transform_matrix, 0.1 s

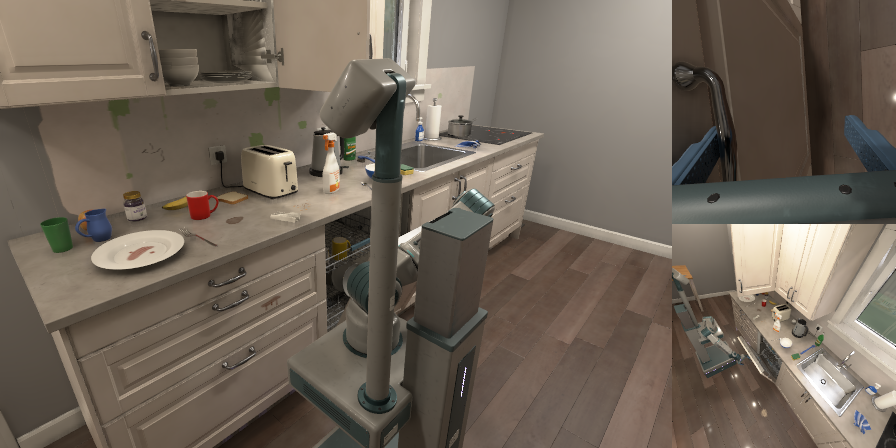R 249 -617 674, 59 -27 -76, -79 1 -62, 110. Base. Camera -465 671 1508, 64 -65 -40, -72 -70 -1
matrix: -0.180 -0.786 0.592 0.249 -0.962 0.015 -0.273 -0.617 0.206 -0.618 -0.759 0.674; gripper: 0.110
base: 0.000 0.000 0.000

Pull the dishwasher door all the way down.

matrix: -0.183 -0.776 0.603 0.220 -0.960 0.010 -0.279 -0.613 0.210 -0.631 -0.747 0.666
